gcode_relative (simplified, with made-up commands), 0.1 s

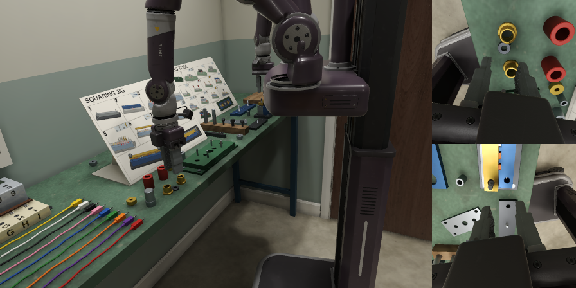R 223 -440 953, 0 1 -100, -100 3 0, 31. L 387 246 891, -1 0 -100, 85 -53 -1, 34. Base. Camera 24 952 1263, 29 -88 -37, -96 -28 -8

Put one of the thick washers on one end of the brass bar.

T2 G91 G1 X0.6 Y-0.1 Z-5.0 A0.2 B-0.4 C2.7 S33.7
